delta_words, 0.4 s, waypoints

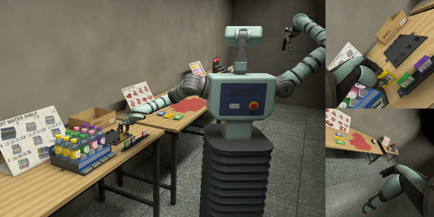R 801 148 1749, 0 100 0, -2 0 100, 81, tips 13 -10 103, 18 89 104, 3 90 105. L -246 653 1541, -13 99 7, 86 15 -48, 8, tips 12 -29 105, 18 -48 106, 3 -50 105. Base. Camera 759, 0 30 95, 100 0 0

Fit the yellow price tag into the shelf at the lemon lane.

R left 1t500500500 L left 73 near 127 tipright 1 close 8t501490497i499507498m500502499 B500500500
